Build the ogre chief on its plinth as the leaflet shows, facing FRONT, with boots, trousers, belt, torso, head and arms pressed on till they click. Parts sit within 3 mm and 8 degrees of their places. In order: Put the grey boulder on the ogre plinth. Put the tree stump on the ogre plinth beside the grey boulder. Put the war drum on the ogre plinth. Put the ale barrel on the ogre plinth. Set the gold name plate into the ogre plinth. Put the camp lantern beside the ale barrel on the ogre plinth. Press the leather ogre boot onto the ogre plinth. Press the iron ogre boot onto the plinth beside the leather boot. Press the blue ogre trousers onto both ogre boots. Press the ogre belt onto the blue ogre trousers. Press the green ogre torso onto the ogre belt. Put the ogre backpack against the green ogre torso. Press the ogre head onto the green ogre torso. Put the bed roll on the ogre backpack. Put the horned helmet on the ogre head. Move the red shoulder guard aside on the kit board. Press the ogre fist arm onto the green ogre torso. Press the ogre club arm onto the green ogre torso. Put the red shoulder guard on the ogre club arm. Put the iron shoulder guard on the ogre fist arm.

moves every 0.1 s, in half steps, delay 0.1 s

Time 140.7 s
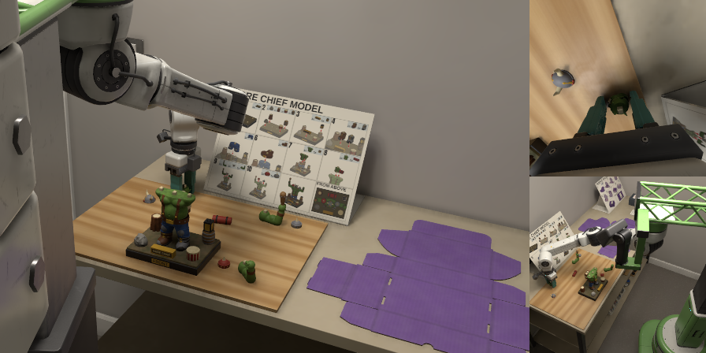C526 R457700628500600500554500584039e484611557

R500500500500500500496
hold
R498500501500500500496
hold
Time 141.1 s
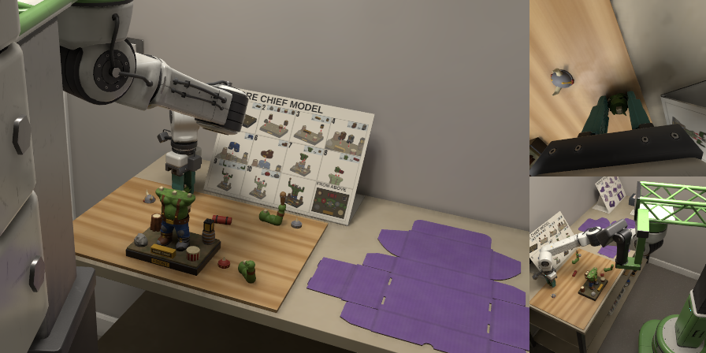C526 R457700629500600500554500584033e484611557

R500500500500500500496
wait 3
R499488498
R501476496
R501462483500498500500
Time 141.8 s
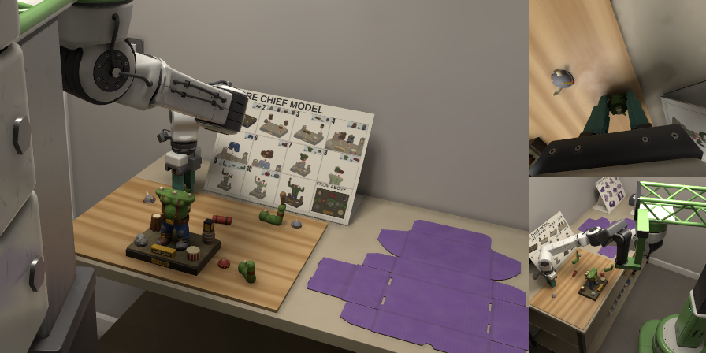C526 R457700628500600500554500584032e485611557

R501452468
R501450454500496500500e551484467
R501454446498494501500e549488461
R502458441498494501500
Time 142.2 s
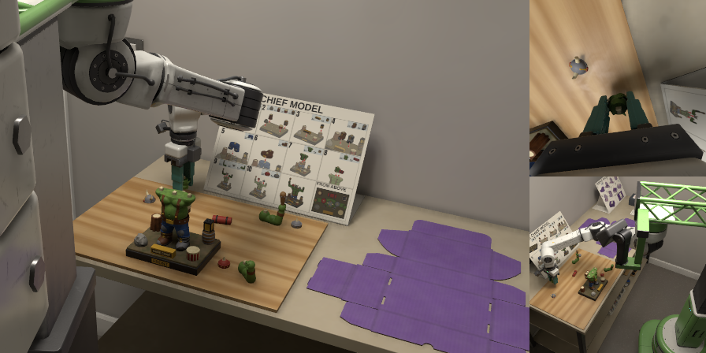C526 R457691622500600501553499585032e493607552

R503460437498496501500
R503460437498496501500
R501460437498494501500
R501460437498494501500
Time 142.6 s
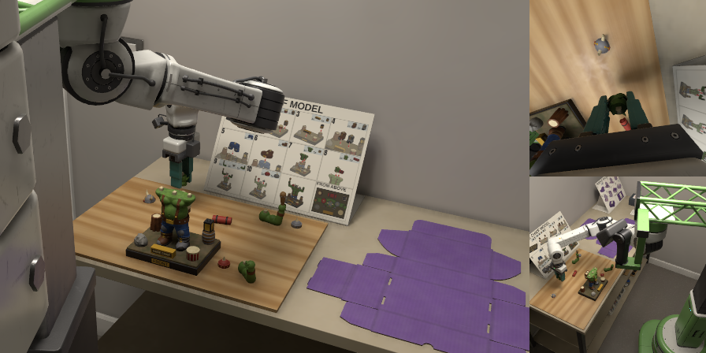C526 R458682610500600500549500587032e503603543

R502460439498494501500
R503460439500494500500
R501462437
R501460437498496501500
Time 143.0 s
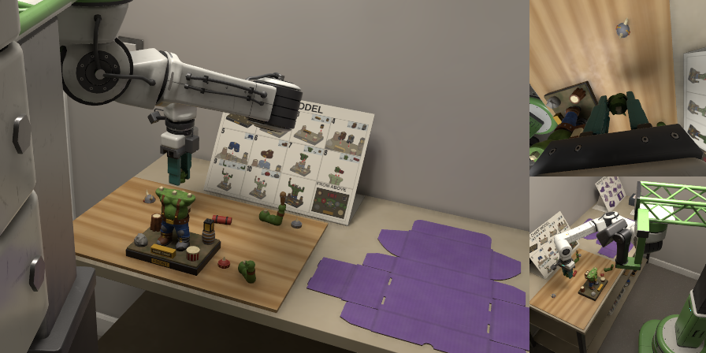C526 R458673596500600500545500589032e511599535

R502460439498494501500e528484459
R503460439498494501500
R502460439498494501500
R502460439500494500500
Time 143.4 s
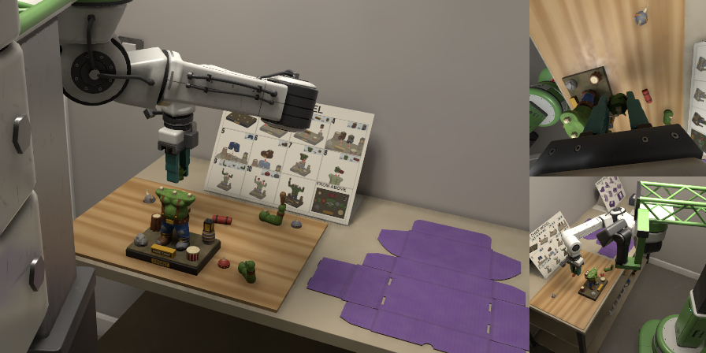C526 R459665583500600500542500591032e517595526

R502460439500496500500
R501460437498496501500
R501462437498494501500
R503474437500494500500e516488454
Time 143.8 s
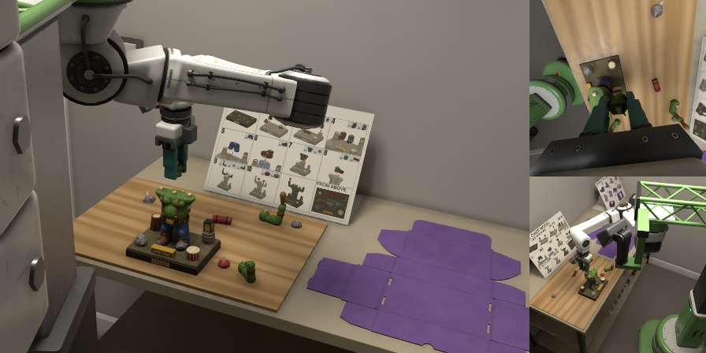C526 R459657572500600500539500592032e522589517

R502488439500494500500e512498455
R501510460
R501528483
R501528496
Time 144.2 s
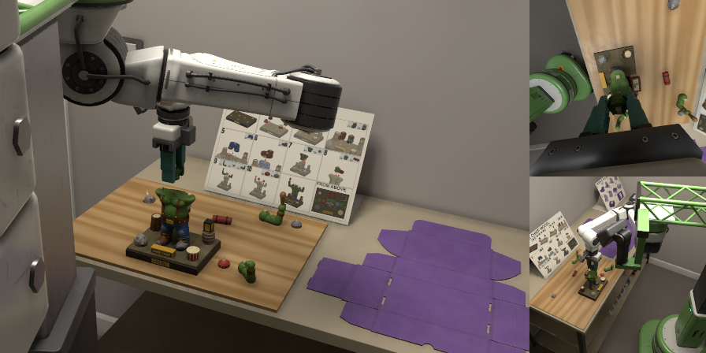C526 R459654558500600501535500594032e525588508

R499518498
R500508500
hold
R500502500
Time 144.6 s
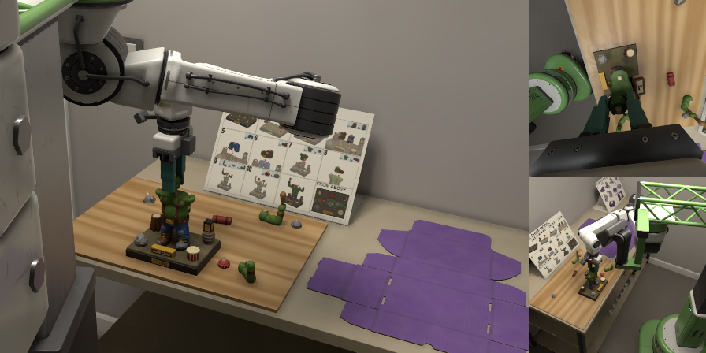C526 R459658558500600500535500594032e525590507

hold
hold
hold
R498504501500500500490
R498508501
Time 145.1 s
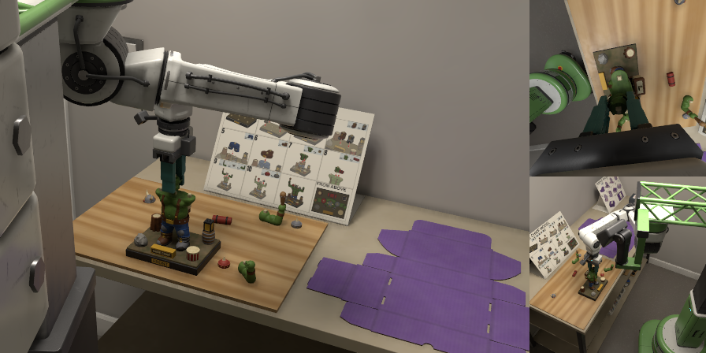C526 R459659558500600500535500594032e524591507

R500510500
R500512500
R500518500
R500520500
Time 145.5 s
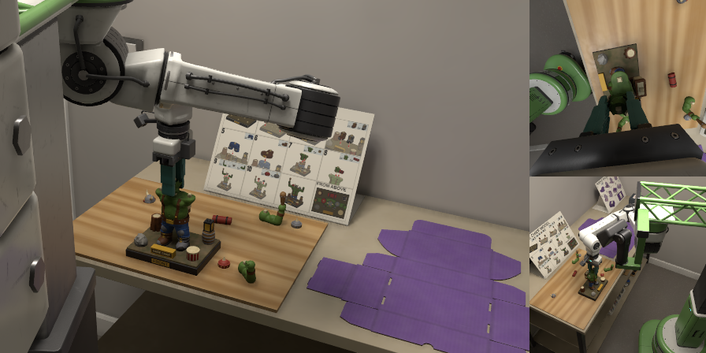C526 R459660558500600500535500594032e524592508

R500520500
R500520500498500501500
R498522501
hold
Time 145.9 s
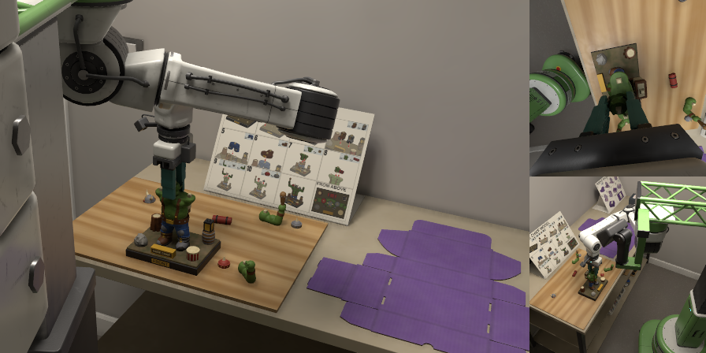C526 R459663558500600501535499594032e524593507

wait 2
R499510498
R499504498
R498500501
R498496501
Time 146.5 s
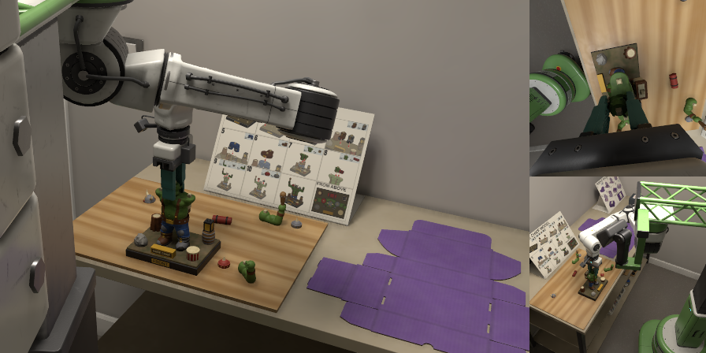C526 R459663558500600500535500594032e524593507

R499494498
hold
hold
R498494499498500501533
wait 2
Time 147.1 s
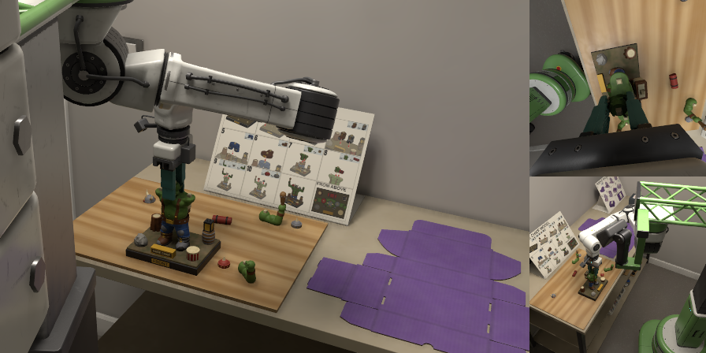C526 R459663558500600500535500594032e524593508

hold
R500496500
hold
hold
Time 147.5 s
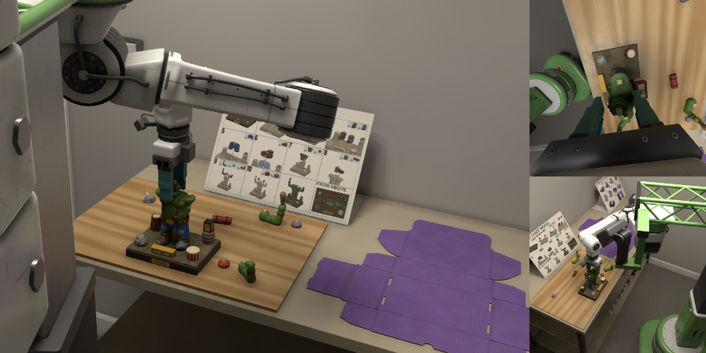C526 R459663558500600500535500594056e524592508

hold
hold
hold
R500484500
R500464500499502498500e504488501
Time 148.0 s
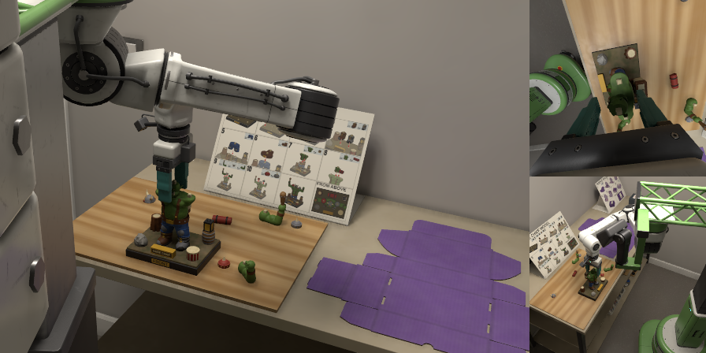C526 R459662558500600499535501594065e524592508

R506438507499510498500
R511424518500522500500
R525446539500540500500
R539484558500556500500
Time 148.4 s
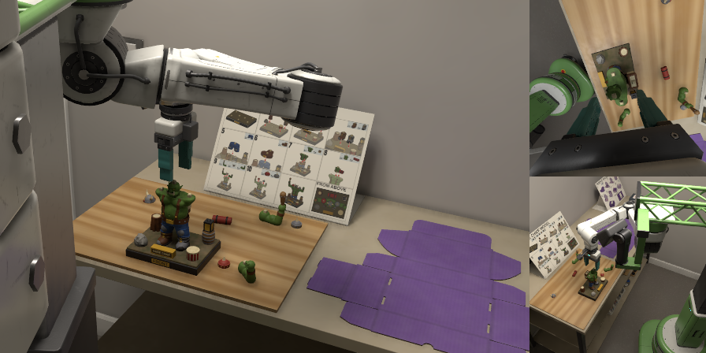C526 R460651560500600499542500591065e525587509

R544518567500562500500
R546538566502562499500
R543548563502562499500
R542554561500560500500e485544515
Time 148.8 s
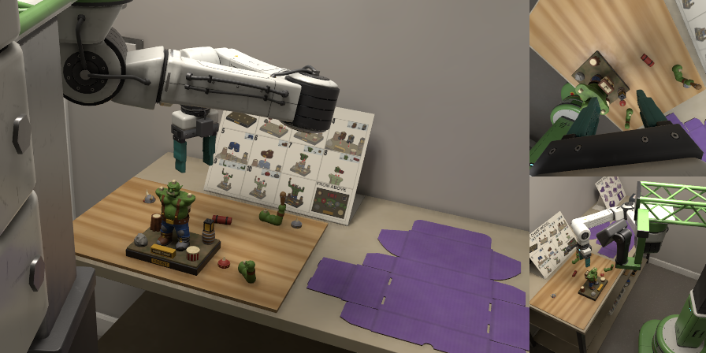C526 R469652573500600499576500565065e524589511

R542558559500560500500
R539562558501558498500
R536566554501556498500
R535572550502554499500
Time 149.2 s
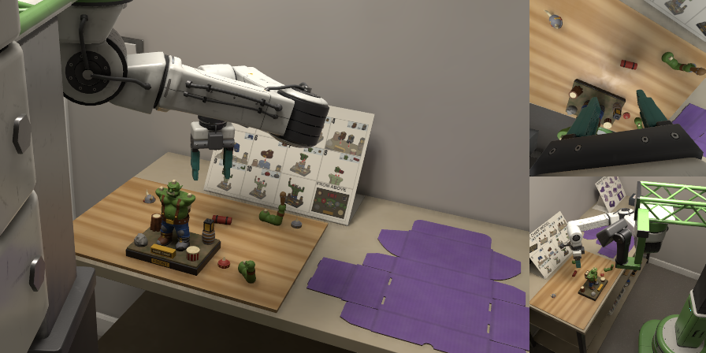C526 R479666587500600499598500521065e520598515

R531580543502548499500
R524584535501540498500
R512580520501524498500
R504570507502512499500
